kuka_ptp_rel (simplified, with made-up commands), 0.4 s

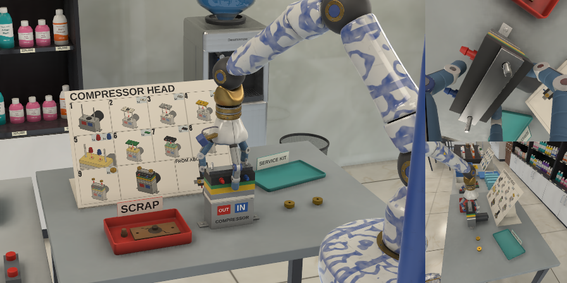R joints -9 33 10 96 -8 51 37, 528 138 118, 1 -1 -100, 97 -26 1, 83, tips 0 -54 147, 41 23 146, -41 24 146. Torso joints 540. Base. Camera -753 1001 797, 79 -50 -36, -54 -84 1

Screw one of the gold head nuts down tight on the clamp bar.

PTP_REL {A1 0.09, A2 -0.97, A3 0.14, A4 -0.53, A5 0.25, A6 1.47, A7 -0.19}
GRIP(84.2)
SET_thumb({thumb_x 0.0, thumb_y 5.3, thumb_z -0.6})
SET_middle({middle_x 3.4, middle_y -0.9, middle_z 0.1})
